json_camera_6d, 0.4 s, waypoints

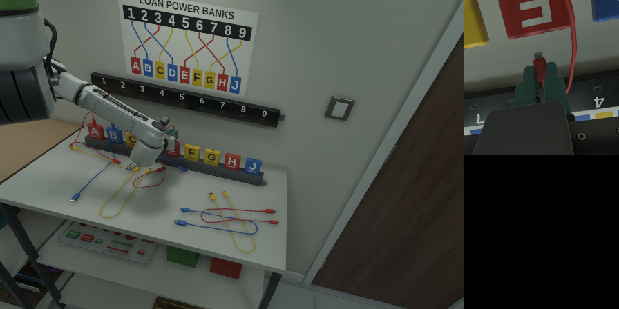R -233 -82 984, 15 -33 93, -97 -22 8, 12. Base. Camera 1549, 13 -81 -58
{"arm": {"position": [-0.233, -0.082, 0.984], "rotation": [-0.178, 0.917, 0.358, -0.972, -0.220, 0.081], "gripper": 0.012}, "base": [0.000, 0.000, 0.000]}

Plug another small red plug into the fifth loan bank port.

{"arm": {"position": [-0.241, -0.068, 0.992], "rotation": [-0.178, 0.895, 0.410, -0.969, -0.231, 0.083], "gripper": 0.000}, "base": [0.000, 0.000, 0.000]}
